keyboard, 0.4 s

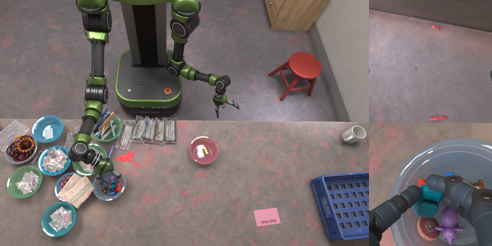R -274 1195 219, 31 75 -59, -95 21 -23, 13, tips 0 -18 145, 12 4 145, -12 19 147. L 381 1373 746, 57 76 -30, -82 53 -23, 126, tips 0 75 145, 12 -74 147, -12 -74 147. Camera 1672, 6 90 43, 100 -7 0

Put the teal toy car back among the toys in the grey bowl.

R> a4 r2 s2 i4 e5 x13
